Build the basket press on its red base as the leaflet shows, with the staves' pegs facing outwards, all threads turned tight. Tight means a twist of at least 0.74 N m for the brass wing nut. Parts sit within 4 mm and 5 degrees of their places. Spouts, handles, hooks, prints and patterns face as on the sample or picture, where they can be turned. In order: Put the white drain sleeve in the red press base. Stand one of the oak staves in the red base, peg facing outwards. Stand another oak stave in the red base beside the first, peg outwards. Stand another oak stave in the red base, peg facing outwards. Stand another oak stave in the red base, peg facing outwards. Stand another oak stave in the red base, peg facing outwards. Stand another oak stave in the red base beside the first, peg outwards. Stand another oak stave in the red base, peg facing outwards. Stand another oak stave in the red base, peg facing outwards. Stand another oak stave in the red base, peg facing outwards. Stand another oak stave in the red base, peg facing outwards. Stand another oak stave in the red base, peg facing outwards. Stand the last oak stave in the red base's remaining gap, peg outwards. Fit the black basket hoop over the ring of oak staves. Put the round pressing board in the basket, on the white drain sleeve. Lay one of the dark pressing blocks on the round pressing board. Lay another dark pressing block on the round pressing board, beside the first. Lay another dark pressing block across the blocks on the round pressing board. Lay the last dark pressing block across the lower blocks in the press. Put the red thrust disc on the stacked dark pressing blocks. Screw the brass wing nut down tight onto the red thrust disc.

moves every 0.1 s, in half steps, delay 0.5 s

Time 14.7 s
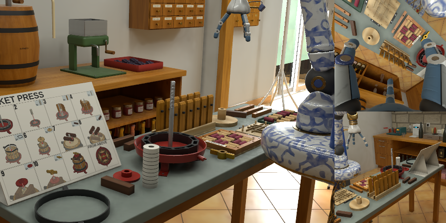C515 R573542707500600499441500419142t500418647i571541647m429541647e619487640

hold
R496500489t500506500i495497500m505497500
R489500469498500501500t500512500i490494500m510494500
R478498439496500505500t500511500i490494500m510494500
R467498411494502506500t500509499i491495499m509495499
R460498391492502507500t500506500i491495500m509495500
R457500382491500505500t500505500i490495500m510495500
R455500378491500505500t500506500i490494500m510494500
R454500376491502508500t500507500i490494500m510494500
R454500376491502508500t500508500i496498500m504498500
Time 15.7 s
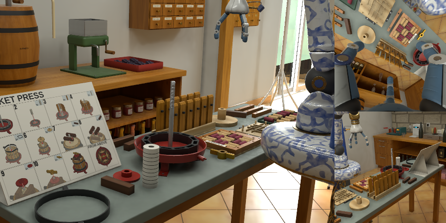C515 R569542697498600497441497420123t500430647i560535647m440535647e622486637

R455500378490500506500t500508500i496498500m504498500
R451506380490500506500t500508500
R450516381491502508500t500501500i493496499m507496499
R444530384489502509500t500513499i477487495m523487495
R441542391489500509500t500501500i501500500m499500500
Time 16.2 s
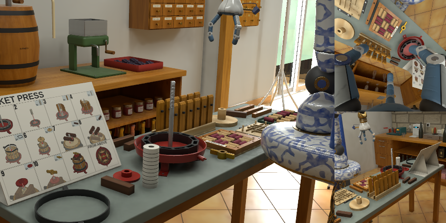C515 R558542668493599492440490421097t500439647i547527647m453527647e631484629

R439554399491500508500t500501500m494503501
R437566407491502508500
R436574414489502509500i505503500
R435576415489502509500m498501500
R437578416491500508500
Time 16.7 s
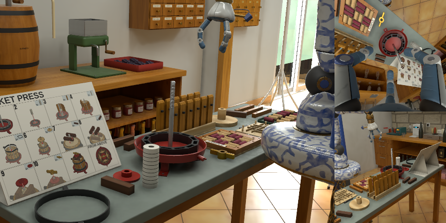C515 R545546635488598485440480423075t500449647i537522646m463522646e632484627

R437580416491500508500
R436580417491502508500
R436578417491502508500
R436580417491502508500
R434580418491502508500e421542472
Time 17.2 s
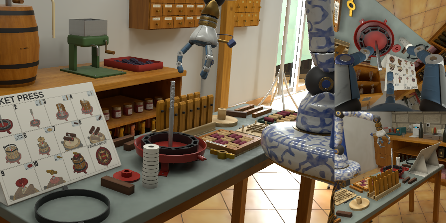C515 R526566607481595476440470426083t500450647i543525646m457525647e619486626

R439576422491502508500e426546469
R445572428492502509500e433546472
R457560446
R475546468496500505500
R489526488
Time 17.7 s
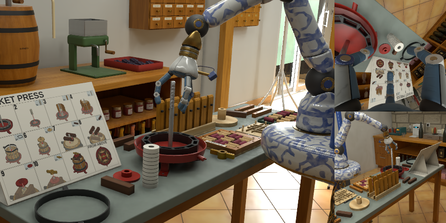C515 R509588584476592470441462429083t500450647i543525646m457525647e598493623

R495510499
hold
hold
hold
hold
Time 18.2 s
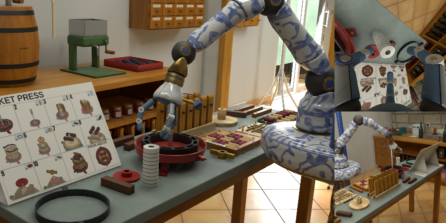C515 R498603570472590465442456431083t500450647i543525646m457525647e582504616

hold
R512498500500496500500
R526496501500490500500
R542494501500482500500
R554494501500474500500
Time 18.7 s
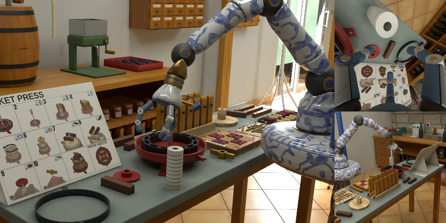C515 R498604570471589465443455432083t500450647i543525646m457525647e581505616

R557498499500474500500
R552500498500476500500
R534506499499484498500
R517512502499492498500
R507510500
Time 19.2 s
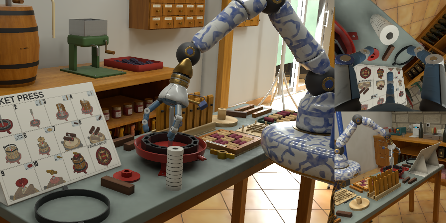C515 R505603570475589462450455426083t500450647i543525646m457525647e583503618

hold
hold
hold
R498514501
R500528500502500499500
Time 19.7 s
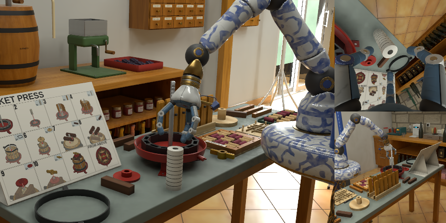C515 R514605570481589459462454420083t500450647i543525646m457525647e586500623

R500534500
R500532500
R498530501
R500530500
R500528500
R500524500500498500500
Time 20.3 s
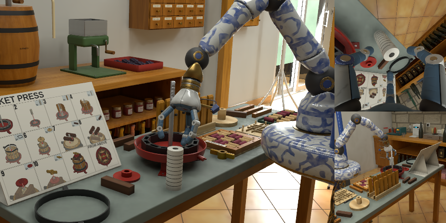C515 R514608569481589459462455419083t500450647i543525646m457525647e584501623

R500514500
hold
hold
Ri491495500m509495500
Ri489493502m512493502
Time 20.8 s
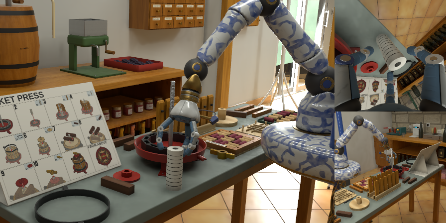C515 R514616569481589459462455419083t500450647i543525646m457525647e579505623

Ri492495504m508495504
Ri492495503m509495503
Ri491495503m510495502
Ri488493501m512493500
Ri487493500m513493500
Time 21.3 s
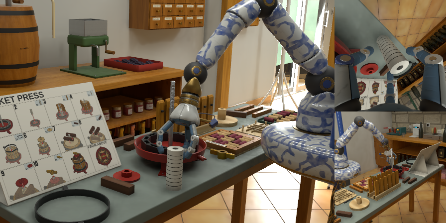C515 R514618569482589459462455419078t500450647i540523647m461523647e578506624

Ri485492498m514493499
Ri484492497m516493497
R501504502i484494497
Ri485496497
Ri485497497
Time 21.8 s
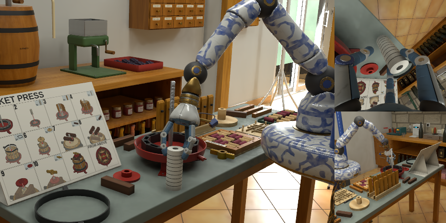C515 R514618569482589459462455419062t500450647i530516652m471516651e578506624

R500502500
R500486500
R500464500
R499438503
R497420506
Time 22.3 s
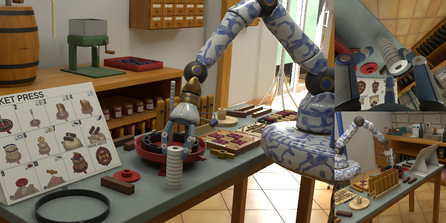C515 R514618569481589459462455419059t500450647i528513652m471514653e579506624

R491406517
R487398529e543470503
R483394538
R481394539
R480396542
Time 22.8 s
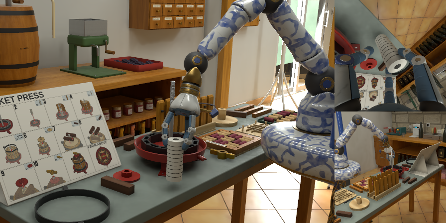C515 R514608570482589459462455419058t500450647i528512653m471512653e583503624

R480394542
R479394540
R479396540
R482398545
R483400551
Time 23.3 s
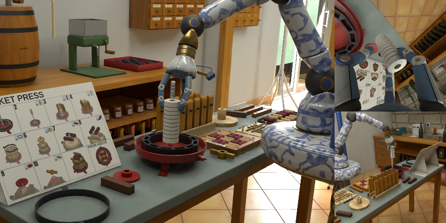C515 R510580578482589459462455419058t500450647i529512653m471511653e594495625

R491410565
R501424578
R515450590
R527476598
R529496590
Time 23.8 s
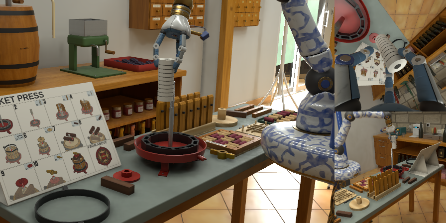C515 R505554589482589459462455419058t500450647i529512653m471511653e597494628

R526508573
R517516546
R508520521
R501512506
hold
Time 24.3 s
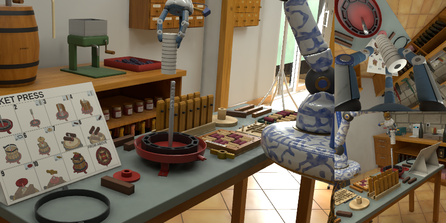C515 R507537613481589458462454419058t500450647i529512653m471511653e599493634

hold
R501512502502500499500
R502524503503500498500
R502524503
R501520502
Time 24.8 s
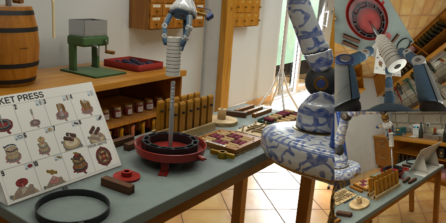C515 R510541622482589458462454419058t500450647i528512653m471511653e603492637

R500518500
R500518500
R500530500
R501544502
R500568500
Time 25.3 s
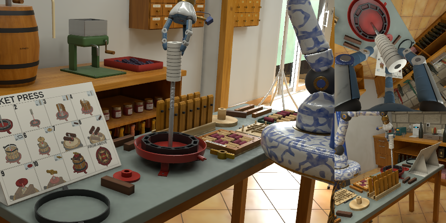C515 R511546622482590460462456419058t500450647i528512653m471511653e603492636

R500590500
R500600500
R501602502
R501600502e476514502
R501602502
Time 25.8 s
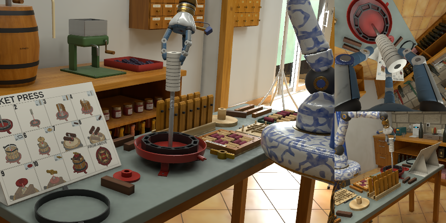C515 R511555622482590460462456419058t500450647i528512653m471511653e603492637

R500596500
R499588503
R501566502
R500544500
R500530500
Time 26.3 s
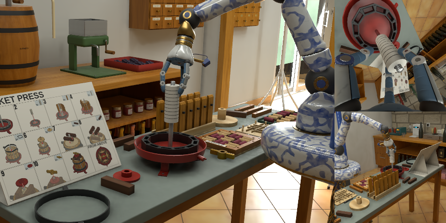C515 R511583622483590459462456419058t500450647i529512653m471511653e597494639

R500522500
R500512500
hold
hold
R500502500i492499499m508499499
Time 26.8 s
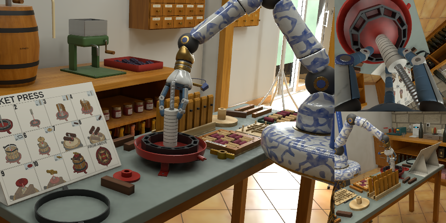C515 R511602622483590460462456419058t500450647i529512653m472511653e590500642

Ri499500500m501500500
Rt500499500i501501500m499501500
R500498500t500498500i501501499m499501499
R506486510501500502500t500497500i501501499m498501499
R511472524t500496500i502502499m498501499
R518456536t500492500i503504497m496504497
R518448543t500492500i504506495m495506496
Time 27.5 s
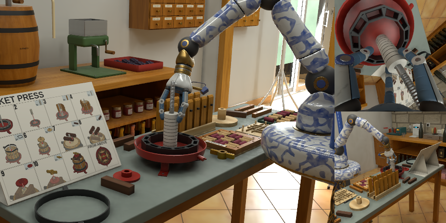C515 R511605623482590460462456419059t500450647i530512653m471511653e588501643

R513456534501504497500t500495500i506507496m494508496
R506474522500512493500t500500499i506506497m494507497
R499488526501528486500t500503500i504504499
R495496535501542478500t500504500i501502499m498502499
R494502541502550476500t500504501
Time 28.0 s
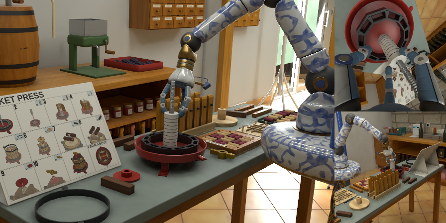C515 R513599627481590460462456419067t500445647i532514651m469513651e593498643

R493502543504552475500t500504500i499500500
R494502545505554476500t500505500m501500500
R496502544506556478500t500505500
R496504544506556478500t500505500
R494502545507556480500t500504500
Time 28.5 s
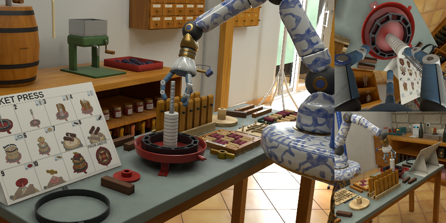C515 R515592635483591463447460425080t500442646i538522647m462521647e595496642

R494502545508558482500t500504500
R494504545509558483500t500505500
R494504545510558485500t500505500
R496504544509558488500
R496504544509558488500
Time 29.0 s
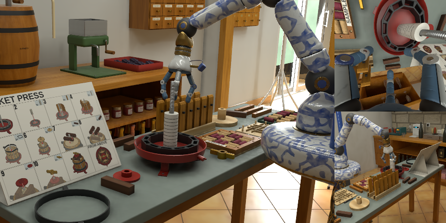C515 R513593647488596475410479462075t500449647i537522647m463522646e591499641

R496506544510558490500e473518486
R493506543511556491500e475518485
R494508538512550493500
R497512527509534495500
R499512514503520498500
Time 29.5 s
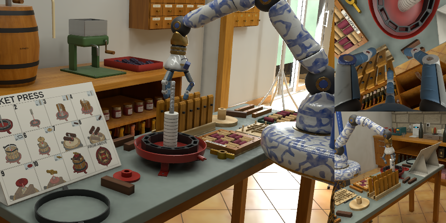C515 R512594662494599488402497520070t500457647i537522647m463522647e585502639

R499508505502508499500
hold
hold
hold
Rt500498500i487492501m512493502
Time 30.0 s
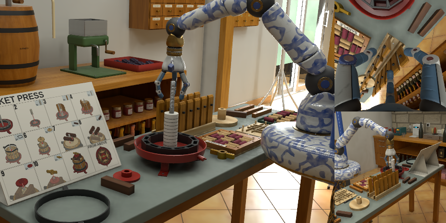C515 R510597672500600499422501562070t500457647i537522647m463522647e579507637

Ri491494503m509495503
Ri490494502m510494502
Ri488493500m512493500
Ri486492498m514492498
Ri486492498m514492498
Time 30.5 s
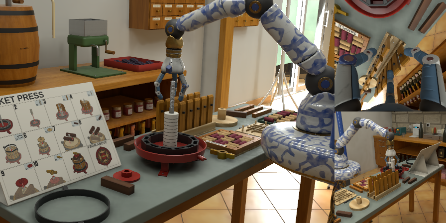C515 R510598673500600500424500565069t500457647i537522647m463521647e578508637

Ri491495498m509495498
hold
hold
R504514502500502500500t500503500m501499500
R505530504t500509500
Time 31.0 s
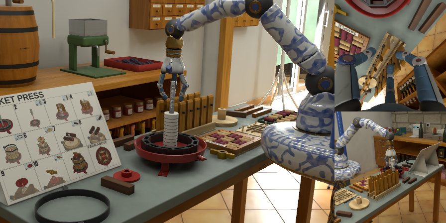C515 R510598673500600500424500565042t500455647i518510648m481511648e578508637

R504540502t500512500
R502540499t500512500
R501534497t500513500
R503526498t500513500
R503514498t500513500
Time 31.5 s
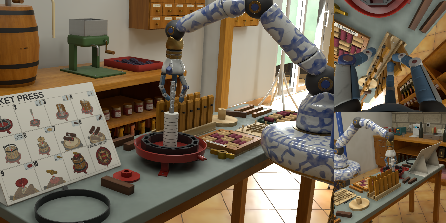C515 R511600673500600499424501565031t500457647i512507647m488507647e578508637

Ri499499499m501499499
Rt500503498i494497497m506497497
R500500500t500505496i487492494m514492493
Rt500509494i483490491m517489491
Rt500511494i489492493m512491493
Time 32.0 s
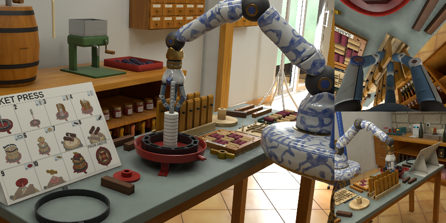C515 R512609673500600500424501565017t500477647i512507647m488507647e576510638

Rt500511495i488493492m512492492
hold
hold
hold
hold
